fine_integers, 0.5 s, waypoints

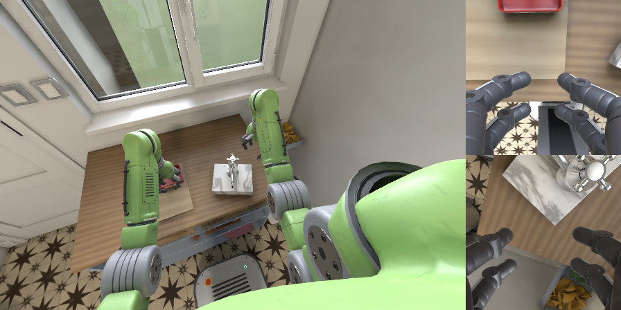R 508 -266 218, 0 1 -100, 90 44 1, 59, tips 19 -38 146, 18 37 146, -18 37 147, -18 -38 147. L 474 117 191, 0 0 -100, 0 -100 0, 26, tips 18 21 147, 18 -21 147, -18 -21 147, -18 21 147. Base. Camera 103 -25 808, 56 -19 -81, -32 -95 0
50771,-26615,21799,-16657,-26629,-153,5886,1890,-3757,14648,1842,3730,14628,-1842,3718,14694,-1842,-3791,14675,47408,11709,19087,31398,-3,-18,2580,1845,2130,14667,1842,-2050,14682,-1842,-2085,14680,-1842,2069,14654,0,0,0

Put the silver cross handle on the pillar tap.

48899,-32105,21199,-16659,-26610,-35,5898,1890,-3782,14650,1842,3775,14630,-1842,3692,14696,-1842,-3837,14677,47478,11732,19043,31427,-3,-15,2680,1845,2136,14665,1842,-2057,14739,-1842,-2114,14688,-1842,2039,14683,-19,10,2
